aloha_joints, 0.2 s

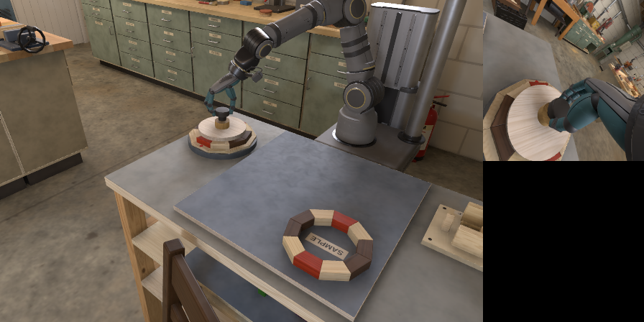R joints -85 -18 -110 102 -40 43 40, 445 -270 101, -2 2 -100, 68 -73 -3, 36, tips 11 15 104, 18 63 105, 3 63 104. Torso joints 428. Base. Camera 1135 350 535, -66 -52 -55, -63 78 1
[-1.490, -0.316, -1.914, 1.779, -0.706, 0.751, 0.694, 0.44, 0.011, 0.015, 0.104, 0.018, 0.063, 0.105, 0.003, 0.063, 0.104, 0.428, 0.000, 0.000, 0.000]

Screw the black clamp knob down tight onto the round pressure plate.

[-1.934, -0.372, -2.201, 1.636, -0.969, 1.173, 1.504, 0.26, 0.016, 0.042, 0.096, 0.017, 0.046, 0.101, 0.003, 0.055, 0.102, 0.427, 0.000, 0.000, 0.000]
